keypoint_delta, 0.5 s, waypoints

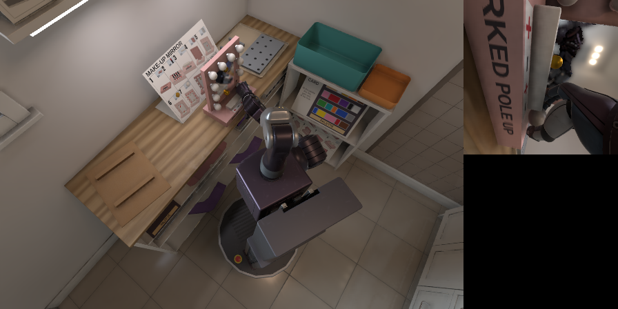R 40 958 832, 36 53 76, -83 -20 53, 34, tips 13 15 105, 20 61 106, 5 63 105, -8 34 55, -18 33 50. Base. Camera 1817, -3 90 43, 100 4 0

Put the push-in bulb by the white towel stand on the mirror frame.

R501501502483495510515503490t500507499i499495499m500495499r500500499l500500500 B500500500
